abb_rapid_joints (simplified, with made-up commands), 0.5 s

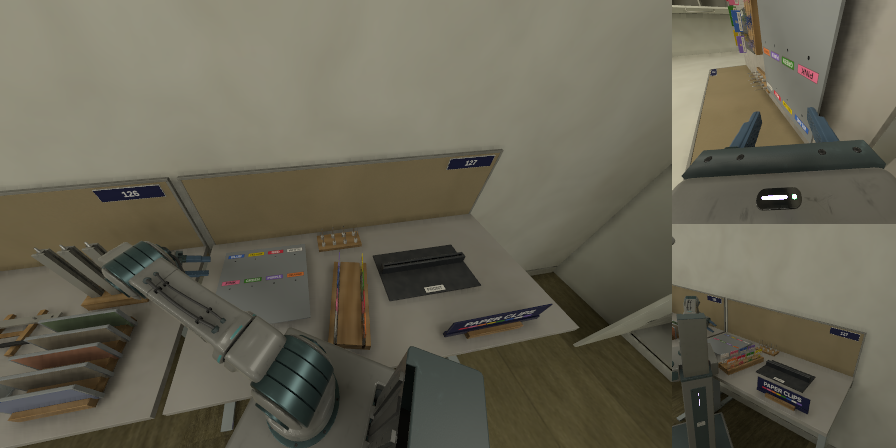R joints 7 73 -1 56 -44 101 -127, 574 -224 115, -67 -61 -41, 31 27 -91, 66. Torso joints 610. Base. Head -69 43. Camera -47 72 787, 26 -69 -68, -94 -35 0
MoveAbsJ [7.0,72.7,-1.1,56.2,-44.4,101.2,-126.9], v10, fine, tool0;
g_MoveTo 65.8;
Set_torso [610.0];
Set_base [0.0,0.0,0.0];
Set_head [-69.3,42.8];

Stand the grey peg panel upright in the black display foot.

MoveAbsJ [7.4,75.9,-1.0,54.9,-44.2,99.6,-126.0], v40, fine, tool0;
Set_base [-0.2,0.0,0.0];
Set_head [-69.2,42.8];
